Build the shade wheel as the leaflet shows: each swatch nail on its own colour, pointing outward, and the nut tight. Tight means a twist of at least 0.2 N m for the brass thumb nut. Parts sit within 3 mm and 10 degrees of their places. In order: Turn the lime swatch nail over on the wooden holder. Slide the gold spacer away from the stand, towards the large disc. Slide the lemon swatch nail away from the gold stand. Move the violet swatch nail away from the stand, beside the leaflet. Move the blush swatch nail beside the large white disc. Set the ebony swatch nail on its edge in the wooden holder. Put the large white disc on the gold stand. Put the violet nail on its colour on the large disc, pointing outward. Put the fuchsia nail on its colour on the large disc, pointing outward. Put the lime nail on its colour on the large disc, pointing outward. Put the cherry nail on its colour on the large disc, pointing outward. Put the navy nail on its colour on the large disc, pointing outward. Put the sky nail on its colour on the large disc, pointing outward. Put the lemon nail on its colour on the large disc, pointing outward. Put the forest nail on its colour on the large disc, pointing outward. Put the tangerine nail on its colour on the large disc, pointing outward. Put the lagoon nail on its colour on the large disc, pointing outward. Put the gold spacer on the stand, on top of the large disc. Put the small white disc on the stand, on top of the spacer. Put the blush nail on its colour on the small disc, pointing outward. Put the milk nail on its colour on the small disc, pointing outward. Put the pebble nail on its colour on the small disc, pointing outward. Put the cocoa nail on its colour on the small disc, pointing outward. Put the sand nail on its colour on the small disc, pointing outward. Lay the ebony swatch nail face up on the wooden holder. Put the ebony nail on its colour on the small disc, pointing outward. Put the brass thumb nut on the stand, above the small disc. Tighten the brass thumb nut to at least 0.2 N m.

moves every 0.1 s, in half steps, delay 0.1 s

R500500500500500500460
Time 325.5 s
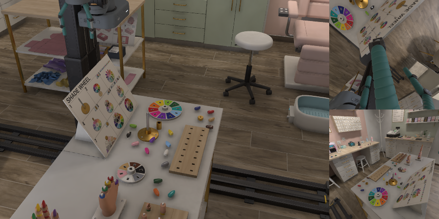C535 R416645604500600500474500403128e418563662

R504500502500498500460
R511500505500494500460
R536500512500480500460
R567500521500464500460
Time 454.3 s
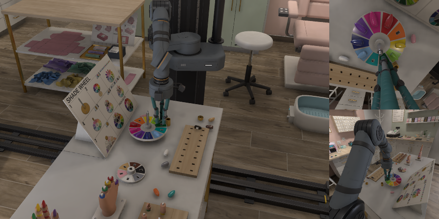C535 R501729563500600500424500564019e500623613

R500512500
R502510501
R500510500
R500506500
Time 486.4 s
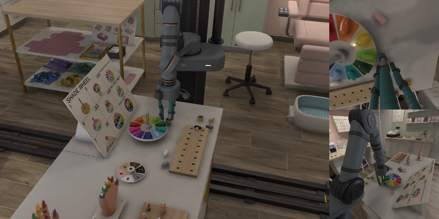C535 R509739577500600500475500597032e512613604

R500502500
hold
hold
hold
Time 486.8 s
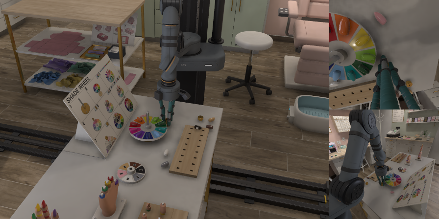C535 R509739577500600500475500597023e511613604

hold
hold
R500486500
R498466499
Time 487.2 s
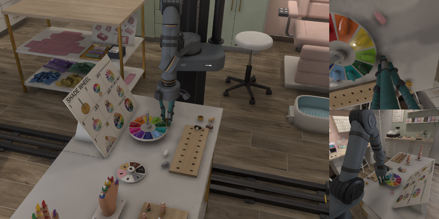C535 R509738577500600500475500597023e512612605

R492436493
R483410484
R463398468
R443396453
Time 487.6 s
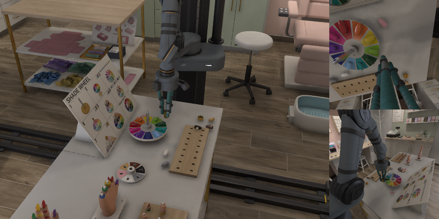C535 R505721574500600499475501597023e511606616

R431402442
R429414441
R437450447
R447484455
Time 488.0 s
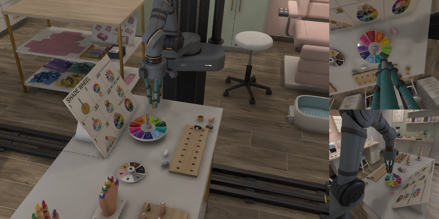C535 R491703562501600500475500597023e505607614

R466504473
R487506490
R496502498
R500500500
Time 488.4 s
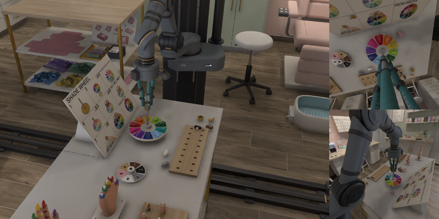C535 R487704559500600500475500597023e503609611

hold
hold
R501504498
R501510498
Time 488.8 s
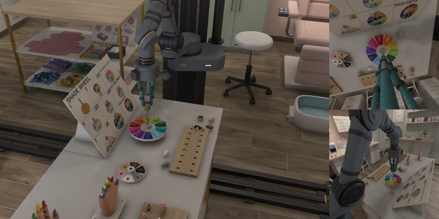C535 R487704558500600500475500597023e503609611

R501516498
R500520500
R500518500
R500516500
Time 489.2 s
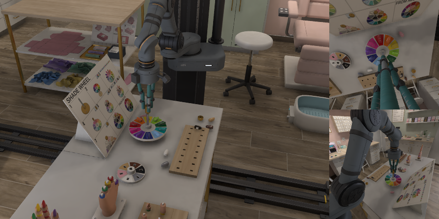C535 R487708558500600500475500597023e502610610

R500516500
R499514502
R500508500
R500502500
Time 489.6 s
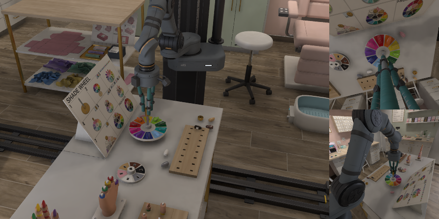C535 R487711558500600500475500597023e502611609

hold
hold
R500506500
R500512500
R500520500
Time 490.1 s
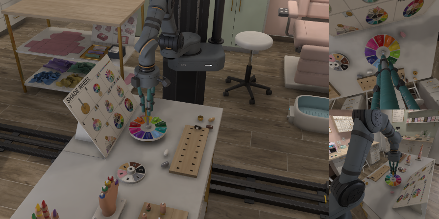C535 R487713558500600500475500597023e502611608

R500526500
R500532500
R500534500
R500532500
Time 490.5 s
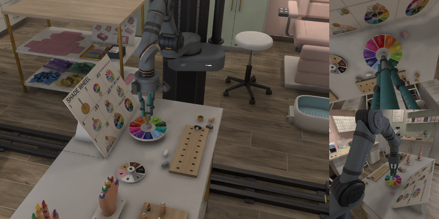C535 R487719558500600500475500597023e501613605

R499528502
R500520500
R500516500
hold
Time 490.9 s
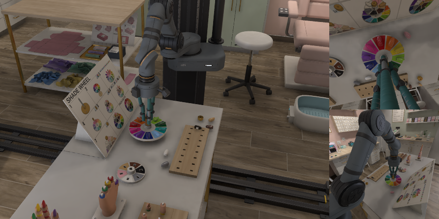C535 R486724558500600500475500597023e501615603

hold
R500504500500500500512
hold
hold
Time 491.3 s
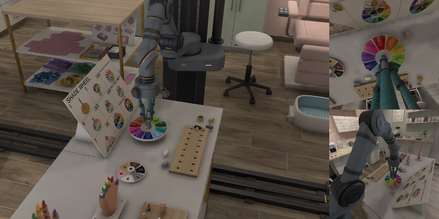C535 R487725558500600500475500597029e500615603

hold
R500496500
R500484500
R500468500
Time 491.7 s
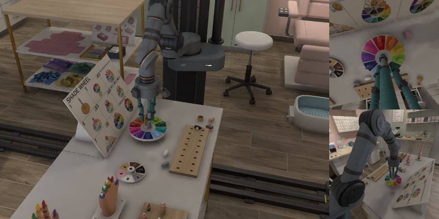C535 R487723558500600500475500597035e501615604

R500450500
R502440501
R500440500
R500448496502498501516
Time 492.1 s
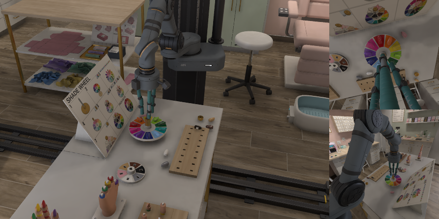C535 R487711558500600499475501597035e502611609

R493470474498488504500
R489490448494476509500
R479502414490458513500
R473502385488446519500
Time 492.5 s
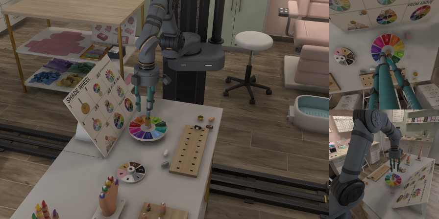C535 R484707548495600495458502591051e503613604

R468508372488440523500
R469520369487438527500
R466548365488436530500
R467572368492438531500
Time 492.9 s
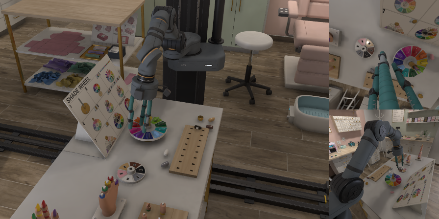C535 R477712520482597483422496563051e504627589

R469586375494444532500
R472588387492450529500
R480570421494464521500
R488546454495480513500
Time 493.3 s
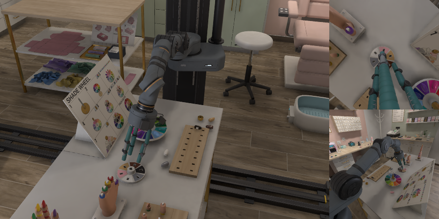C535 R472730498472592473407481532051e506651575

R494522478495492507500
hold
hold
hold
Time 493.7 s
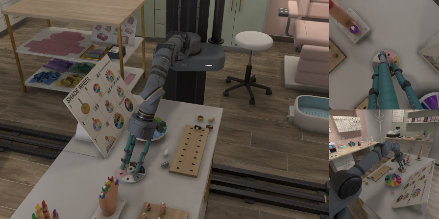C535 R471733496470591470407479529051e506654574

R497510501500498500500
R495518502
R496522500
R500520500500500500460
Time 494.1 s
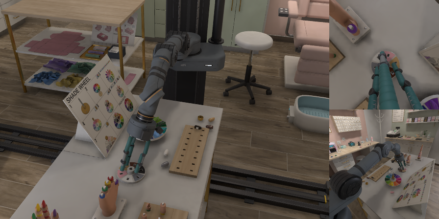C535 R470736496470591470407479529051e506655574

R503514499500500500460
R500508500500500500460
R500502500500500500460
R500500500500500500462
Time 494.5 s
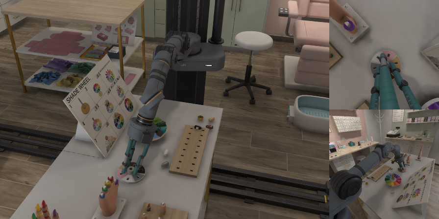C535 R470738496470591470407479529037e506657574

R500500500
hold
hold
hold
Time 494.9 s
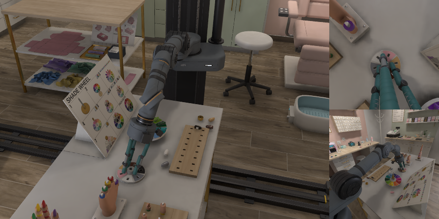C535 R470738496470591470407479528035e506657574

R502482512500502500500
R507460526500506500500e498444521
R513428557501514498500
R519408587502522496500
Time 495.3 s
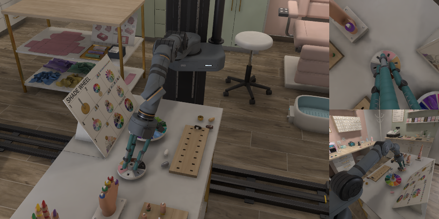C535 R472730502469590471408479533035e506645578

R525392609503528497500
R529388626505532498500
R530398633504534500500
R529420635504534500500
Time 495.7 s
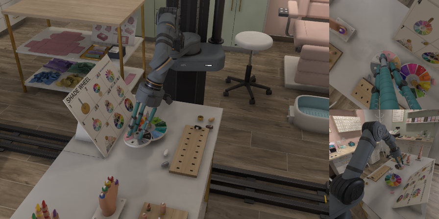C535 R478707527465591478417480552035e510618598

R527452630504534502500
R527482625504534502500
R523500602504528502500
R516508571504520502500
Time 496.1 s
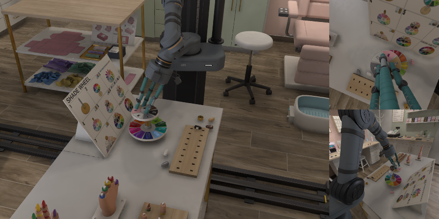C535 R483701552460590486431480569035e514606615

R508512538504512500500
R504512512
R502508501
hold
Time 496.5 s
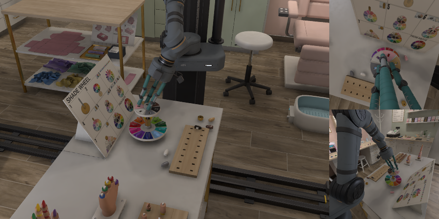C535 R484703557459591490434478572035e515606615

R500500500
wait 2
R499500502
R501502503
R501510503498500499500
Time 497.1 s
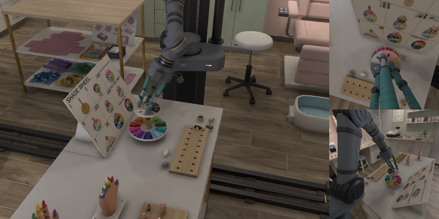C535 R484703557459591490434479572035e514606616

R501516503
R499518502
R500518500
R501516498
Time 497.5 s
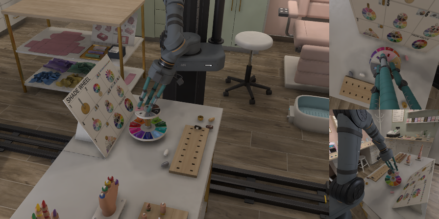C535 R484707558459591489434479572035e514607614

R502514501
R502510501
hold
hold
